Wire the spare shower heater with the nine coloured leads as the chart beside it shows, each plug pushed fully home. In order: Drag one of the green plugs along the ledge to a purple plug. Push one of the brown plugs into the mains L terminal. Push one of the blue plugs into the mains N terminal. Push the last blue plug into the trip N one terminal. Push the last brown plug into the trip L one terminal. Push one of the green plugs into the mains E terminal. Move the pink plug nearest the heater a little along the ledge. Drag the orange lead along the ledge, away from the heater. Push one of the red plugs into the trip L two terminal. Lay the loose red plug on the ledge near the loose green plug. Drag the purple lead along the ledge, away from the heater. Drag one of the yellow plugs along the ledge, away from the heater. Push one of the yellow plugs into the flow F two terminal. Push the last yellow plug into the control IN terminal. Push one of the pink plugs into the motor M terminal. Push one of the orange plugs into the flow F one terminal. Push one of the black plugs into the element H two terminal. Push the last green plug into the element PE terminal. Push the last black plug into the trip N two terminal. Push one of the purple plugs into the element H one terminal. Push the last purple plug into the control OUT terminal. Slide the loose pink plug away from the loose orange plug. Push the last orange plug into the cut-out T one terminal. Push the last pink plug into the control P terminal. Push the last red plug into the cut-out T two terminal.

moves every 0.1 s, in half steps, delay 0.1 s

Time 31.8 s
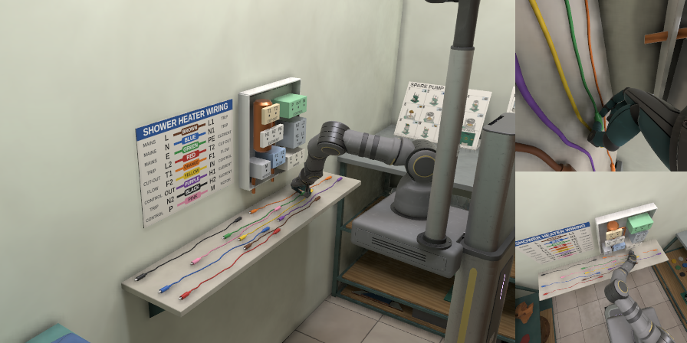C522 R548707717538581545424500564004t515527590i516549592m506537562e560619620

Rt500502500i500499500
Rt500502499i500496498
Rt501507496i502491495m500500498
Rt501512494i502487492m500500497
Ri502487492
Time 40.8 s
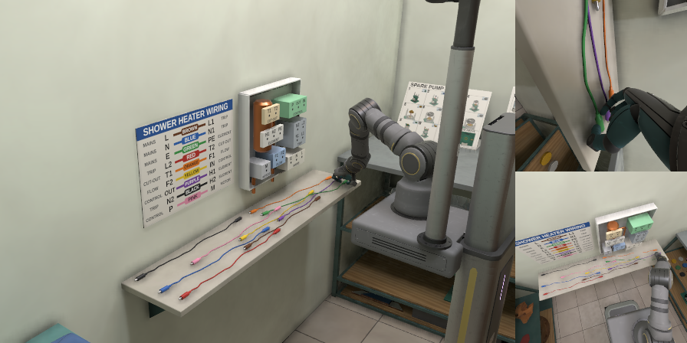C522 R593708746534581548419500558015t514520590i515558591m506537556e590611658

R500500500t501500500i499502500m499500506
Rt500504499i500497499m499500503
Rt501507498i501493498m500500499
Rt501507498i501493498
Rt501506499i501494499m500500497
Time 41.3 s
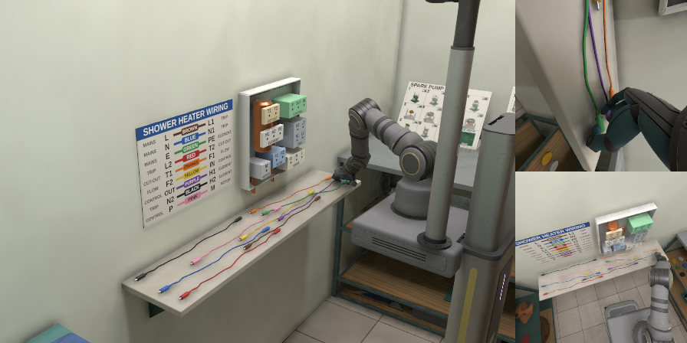C522 R593708746534581548419500558009t514524589i515554590m505536560e590611658

Rt500498502i499503502m500500503
Ri499504502
Rm500500502
Rm500501501
Rt500498500
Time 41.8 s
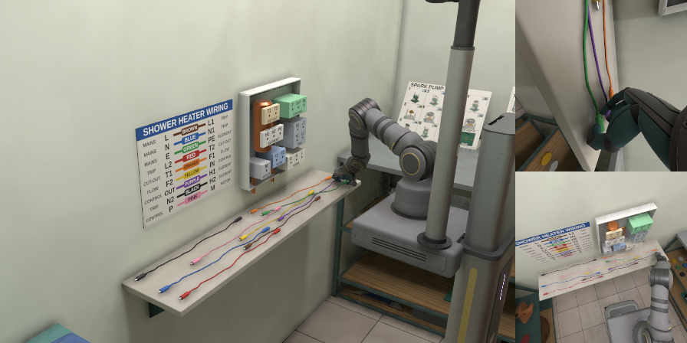C522 R593708746534581548419500558011t514523590i514557591m505536562e590611658

hold
R500502500
hold
hold
hold
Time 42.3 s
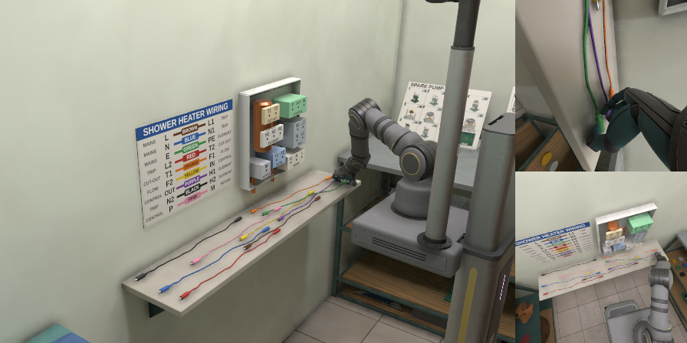C522 R593708746534581548419500558013t514522590i514557591m505537562e589611658

hold
hold
Rt501500501
R499498497i500500501
R495480487501496503500e495480488
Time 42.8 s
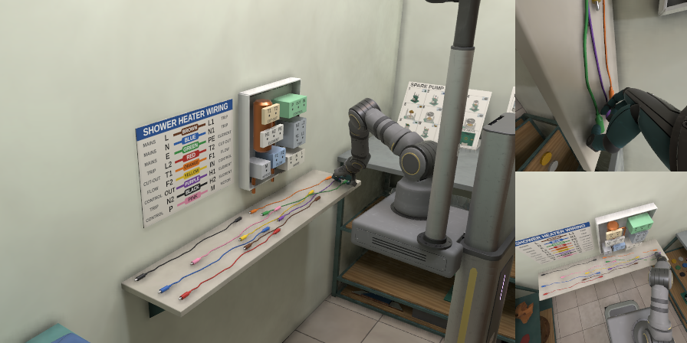C522 R593708746534581548419500558012t514522590i514557591m505537562e589611658

R488462470503490508500e493462479
R477452444507484512500e485450468
R464456420511482514500i500500499
R449466401513484513500t500500499
R437474393515490510500
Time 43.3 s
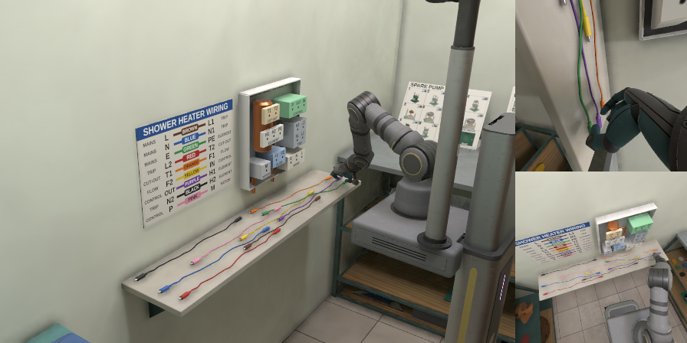C522 R587701735524580555414491550013t515522591i514557591m505537562e586603652

R428478393513498504500
R420480396510504498500
R416480400503508495500
R415482406495512491500
R417482419487512489500
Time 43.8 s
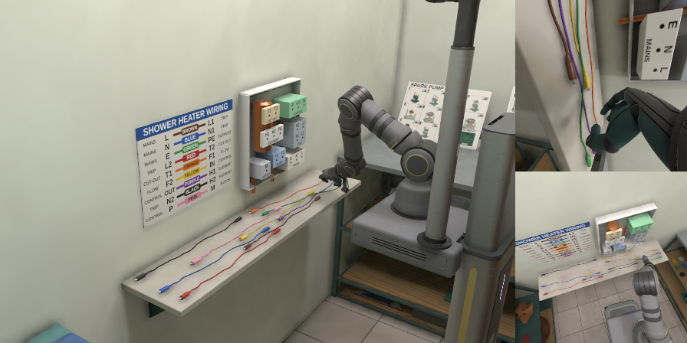C522 R572697715525577559415488551013t515522590i514557591m505537562e576595635

R426488434483510489500
R446502455483508489500
R465514476486506493500
R480516490489504495500
hold
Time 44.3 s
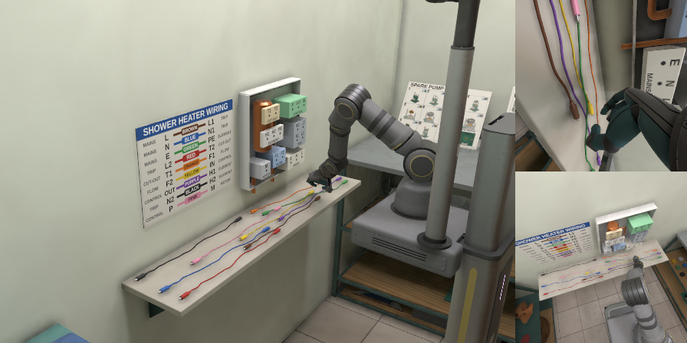C522 R562697706533581549417499556013t515522590i514557591m505537562e572593626

hold
hold
hold
R498518495500502500500
R493536488
R491548487
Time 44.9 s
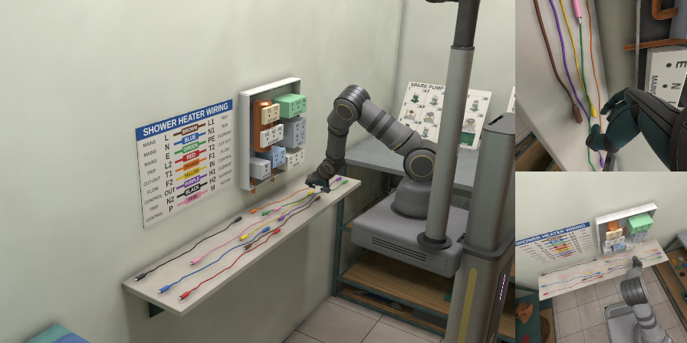C522 R561699706533581548418500557013t515522590i514557591m505537562e571595626

R494548490500502500500
R499542497
R502534501
R503526504
R501516503
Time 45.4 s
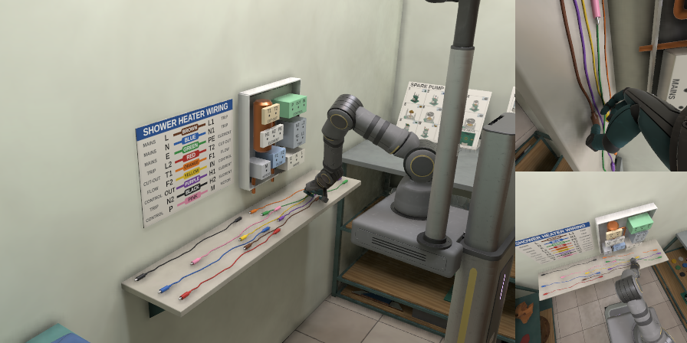C522 R560707704534581548418500558013t515522590i514557591m505537562e567602627

R501508503
hold
Ri500501501
Ri500501502
hold
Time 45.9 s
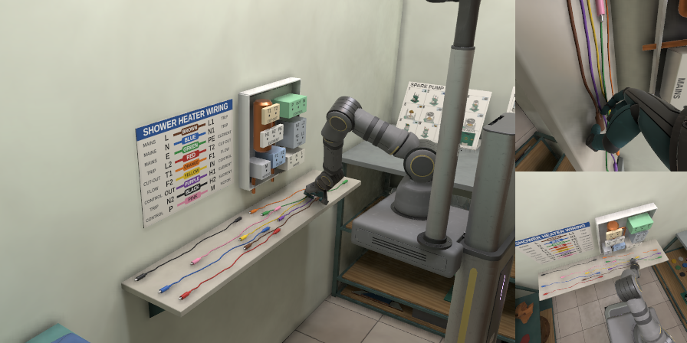C522 R560708704533581548418499558012t515522590i514556590m505537562e567602627

Rt499500501
Rt500502501i500499502
Rt500505500i500496501
hold
Ri500495500
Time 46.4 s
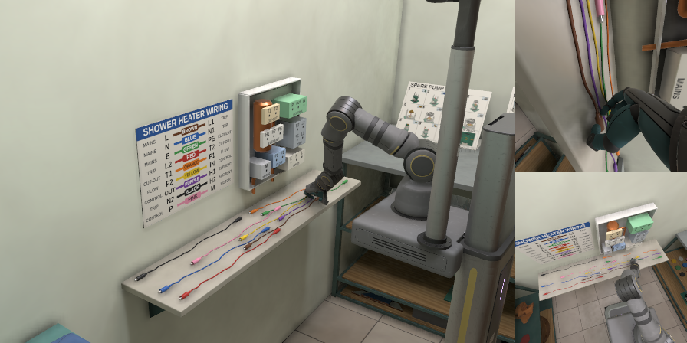C522 R560708704533581548418499558009t514524591i514555592m505537562e567602627

R504508500t500502500i501495500
Ri500499500
Rt500502500i500501500
Rt500502500
Rt500502500
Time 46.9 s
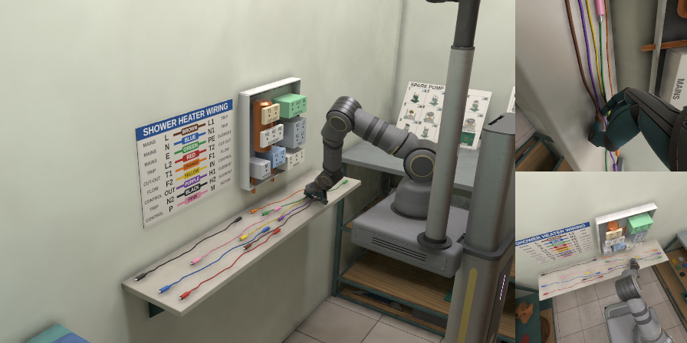C522 R560708705533581548418499558006t515528590i515555591m505537562e567602627

Rt500503500
hold
hold
Rt500502500
hold
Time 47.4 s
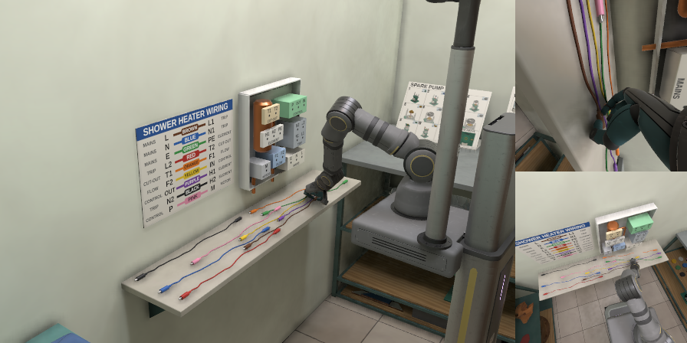C522 R560708705533581548418499558003t514531590i514555591m505537562e567602627

Rt500502500i500500501
Rt500502500
hold
Rt500502500
Rt500500499i500498500
